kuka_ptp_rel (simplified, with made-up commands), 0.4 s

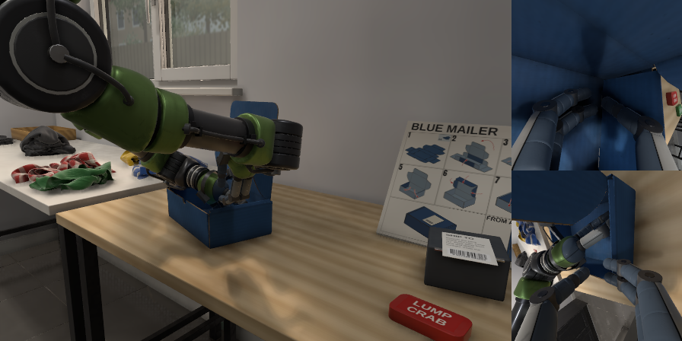R joints 4 -11 89 84 -78 77, 422 -48 128, 19 64 -75, -16 -73 -66, 20, tips 0 -19 146, 12 18 147, -12 18 147. L joints -9 10 43 93 -69 30, 504 -26 23, 37 -60 -71, -20 -80 57, 9, tips 0 15 144, 12 -16 147, -12 -5 142. Torso joints 774. Base. Camera -72 -619 330, 70 68 -21, 70 -72 1

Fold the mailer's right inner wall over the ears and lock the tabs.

R: PTP_REL {A1 -0.89, A2 2.39, A3 -8.86, A4 5.21, A5 -0.42, A6 -6.73}
R: GRIP(19.5)
L: PTP_REL {A1 0.00, A2 -0.04, A3 0.06, A4 0.00, A5 0.00, A6 0.01}
L: GRIP(17.0)
